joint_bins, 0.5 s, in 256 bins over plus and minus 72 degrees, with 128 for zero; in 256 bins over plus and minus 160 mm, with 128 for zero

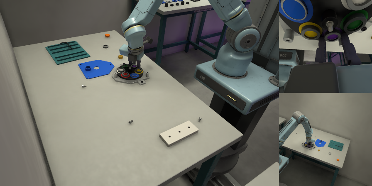R joints 30 40 11 110 -42 52 -42, 464 -208 35, -23 -13 -96, 50 -87 0, 31. Torso joints 529. Base. Camera 924 502 543, -44 -65 -62, -85 52 6

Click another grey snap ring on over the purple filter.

128 128 128 128 128 128 128 99 128 128 128 128
